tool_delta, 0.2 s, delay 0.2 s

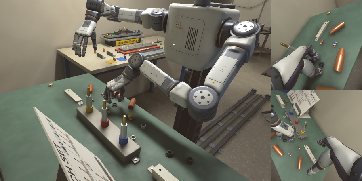R -208 271 868, 0 100 0, -32 0 -95, 96, tips 15 -12 123, 21 106 124, 4 106 125, -13 107 122, -28 104 102. L -68 467 749, 0 100 0, 98 0 20, 30, tips 15 -24 124, 24 -69 126, 6 -69 125, -10 -40 66, -21 -39 60. Base. Camera 502, 3 48 88, 100 -7 0

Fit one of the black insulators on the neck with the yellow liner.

Rt500500500i500500500m500500500r500500500l500500500 L500500518500500500500t500500500i500500500m500500500r500500500l500500499 B500500500
